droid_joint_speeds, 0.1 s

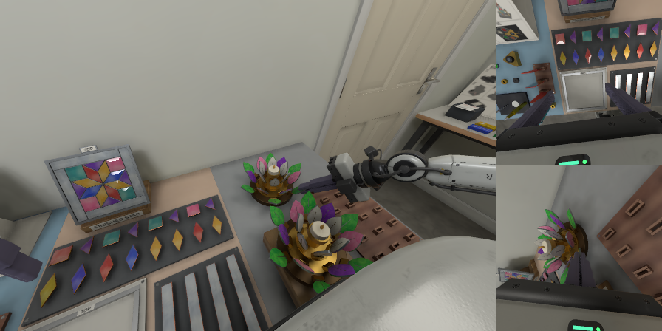R joints 68 110 -91 130 -80 25 66, 388 -362 61, 60 37 -71, -60 -37 -70, 2. L joints 119 64 -92 120 -66 104 -121, 350 270 219, 0 0 -100, 0 -100 0, 128. Torso joints 308. Base. Camera 145 -37 477, 67 -33 -66, -44 -90 0

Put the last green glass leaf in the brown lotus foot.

[0.00, 0.00, 0.00, 0.00, 0.00, 0.00, 0.00, 0.87, 0.00, 0.00, 0.00, 0.00, 0.00, 0.00, 0.00, 0.00, 0.000, 0.000, 0.000, 0.00]
